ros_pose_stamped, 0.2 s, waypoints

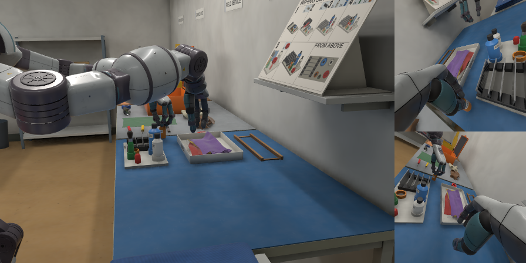R 854 -41 173, 0 1 -100, 39 92 0, 44, tips 21 26 153, 30 90 154, 5 90 154. L 723 396 85, -1 0 -100, -81 59 1, 7, tips 22 -45 153, 29 -68 153, 5 -77 155. Base. Camera 765 -1241 455, 7 97 -25, 100 -8 -2
right_pose: {position: {x: 0.8540, y: -0.0410, z: 0.1734}, orientation: {x: -0.198, y: -0.980, z: -0.002, w: 0.002}}
right_gripper: {position: 0.0436}
right_thumb: {thumb_x: 0.0212, thumb_y: 0.0262, thumb_z: 0.1527}
right_index: {index_x: 0.0301, index_y: 0.0904, index_z: 0.1544}
right_middle: {middle_x: 0.0054, middle_y: 0.0901, middle_z: 0.1539}
left_pose: {position: {x: 0.7235, y: 0.3964, z: 0.0848}, orientation: {x: 0.452, y: -0.892, z: -0.001, w: 0.004}}
left_gripper: {position: 0.0073}
left_thumb: {thumb_x: 0.0224, thumb_y: -0.0449, thumb_z: 0.1528}
left_index: {index_x: 0.0292, index_y: -0.0684, index_z: 0.1526}
left_middle: {middle_x: 0.0051, middle_y: -0.0768, middle_z: 0.1548}
base: {forward: 0.0000, left: 0.0000, turn_left: 0.000}

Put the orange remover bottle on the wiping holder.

right_pose: {position: {x: 0.8540, y: -0.0410, z: 0.1735}, orientation: {x: -0.198, y: -0.980, z: -0.003, w: 0.002}}
right_gripper: {position: 0.0440}
right_thumb: {thumb_x: 0.0213, thumb_y: 0.0259, thumb_z: 0.1527}
right_index: {index_x: 0.0300, index_y: 0.0905, index_z: 0.1544}
left_pose: {position: {x: 0.7234, y: 0.3964, z: 0.0967}, orientation: {x: 0.452, y: -0.892, z: -0.002, w: 0.004}}
left_gripper: {position: 0.0000}
left_thumb: {thumb_x: 0.0205, thumb_y: -0.0525, thumb_z: 0.1506}
left_index: {index_x: 0.0292, index_y: -0.0684, index_z: 0.1521}
left_middle: {middle_x: 0.0060, middle_y: -0.0688, middle_z: 0.1518}
base: {forward: -0.0001, left: 0.0000, turn_left: 0.000}
